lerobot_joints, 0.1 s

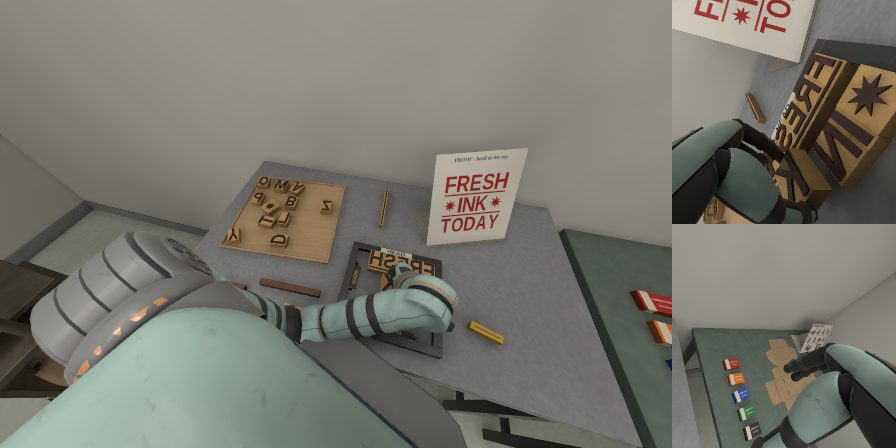R joints 154 78 -109 95 -128 131 -153, 399 -306 1459, 0 0 -100, 77 -64 0, 81, tips 13 -10 103, 18 89 104, 3 90 105. L joints 13 -2 -46 114 34 -163 115, 332 77 934, -11 32 -94, -94 -34 0, 29, tips 13 -11 105, 13 -67 105, 6 -37 53. Torso joints 349. Base. Head 35 50. Camera 72 43 1473, 50 37 -78, 58 -81 -2
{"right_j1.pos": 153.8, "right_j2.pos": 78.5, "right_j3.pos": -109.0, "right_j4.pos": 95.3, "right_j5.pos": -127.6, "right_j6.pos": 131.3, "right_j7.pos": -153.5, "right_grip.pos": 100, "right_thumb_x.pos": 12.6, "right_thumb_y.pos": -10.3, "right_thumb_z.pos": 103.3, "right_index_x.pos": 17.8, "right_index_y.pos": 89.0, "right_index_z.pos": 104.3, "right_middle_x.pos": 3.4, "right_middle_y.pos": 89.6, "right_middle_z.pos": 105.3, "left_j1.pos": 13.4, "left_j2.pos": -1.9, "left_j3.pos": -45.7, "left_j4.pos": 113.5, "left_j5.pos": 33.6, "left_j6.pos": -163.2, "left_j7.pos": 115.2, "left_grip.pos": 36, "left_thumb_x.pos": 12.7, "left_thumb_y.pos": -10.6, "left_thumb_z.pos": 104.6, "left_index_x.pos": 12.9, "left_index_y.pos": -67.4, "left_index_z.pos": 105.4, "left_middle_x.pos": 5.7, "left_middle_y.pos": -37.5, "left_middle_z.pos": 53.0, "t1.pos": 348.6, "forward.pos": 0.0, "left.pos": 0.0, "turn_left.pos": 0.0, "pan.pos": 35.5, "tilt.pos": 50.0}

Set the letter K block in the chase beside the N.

{"right_j1.pos": 153.8, "right_j2.pos": 78.5, "right_j3.pos": -109.0, "right_j4.pos": 95.3, "right_j5.pos": -127.6, "right_j6.pos": 131.3, "right_j7.pos": -153.5, "right_grip.pos": 100, "right_thumb_x.pos": 12.6, "right_thumb_y.pos": -10.3, "right_thumb_z.pos": 103.3, "right_index_x.pos": 17.8, "right_index_y.pos": 89.0, "right_index_z.pos": 104.3, "right_middle_x.pos": 3.4, "right_middle_y.pos": 89.6, "right_middle_z.pos": 105.3, "left_j1.pos": 13.2, "left_j2.pos": -0.4, "left_j3.pos": -46.7, "left_j4.pos": 111.9, "left_j5.pos": 30.8, "left_j6.pos": -158.3, "left_j7.pos": 112.9, "left_grip.pos": 17, "left_thumb_x.pos": 13.7, "left_thumb_y.pos": -28.4, "left_thumb_z.pos": 102.0, "left_index_x.pos": 14.4, "left_index_y.pos": -49.9, "left_index_z.pos": 102.6, "left_middle_x.pos": 5.7, "left_middle_y.pos": -37.0, "left_middle_z.pos": 53.2, "t1.pos": 348.5, "forward.pos": 0.0, "left.pos": 0.0, "turn_left.pos": 0.0, "pan.pos": 35.4, "tilt.pos": 50.0}
